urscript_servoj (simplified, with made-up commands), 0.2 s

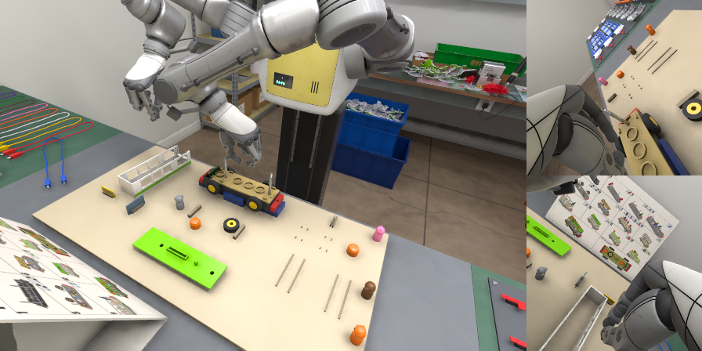R joints 109 90 -103 136 -112 61 -104, 472 -264 184, 0 0 -100, 100 0 0, 0, tips 17 40 134, 20 53 135, 7 47 73, -11 45 65. L joints 109 19 -106 88 -64 101 -13, 451 4 120, -19 6 -98, 0 -100 -6, 4, tips 17 -36 123, 19 -66 124, 6 -47 79, -11 -44 71. Torso joints 651. Base. Camera 943 293 505, -73 -35 -59, -47 88 6
right: servoj([1.8952, 1.5669, -1.7907, 2.3662, -1.9493, 1.0607, -1.8155])
right: rq_move(255)
right: set_thumb([0.017, 0.040, 0.134])
right: set_index([0.020, 0.053, 0.135])
right: set_middle([0.007, 0.047, 0.073])
right: set_ring([-0.011, 0.045, 0.065])
left: servoj([1.9091, 0.3313, -1.8495, 1.5410, -1.1245, 1.7610, -0.2325])
left: rq_move(244)
left: set_thumb([0.017, -0.036, 0.123])
left: set_index([0.019, -0.066, 0.124])
left: set_middle([0.006, -0.047, 0.079])
left: set_ring([-0.011, -0.044, 0.071])
set_torso([0.651])
set_base([0.000, 0.000, 0.0000])

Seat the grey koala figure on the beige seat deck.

right: servoj([1.8764, 1.5233, -1.7851, 2.3521, -1.9713, 1.0417, -1.8035])
right: set_thumb([0.016, 0.037, 0.133])
right: set_index([0.020, 0.061, 0.136])
right: set_middle([0.007, 0.047, 0.075])
right: set_ring([-0.011, 0.044, 0.067])
left: servoj([1.9284, 0.3704, -1.8484, 1.6167, -1.1911, 1.7492, -0.2915])
left: rq_move(243)
left: set_middle([0.006, -0.047, 0.080])
left: set_ring([-0.011, -0.044, 0.072])
set_base([0.000, 0.000, -0.0002])
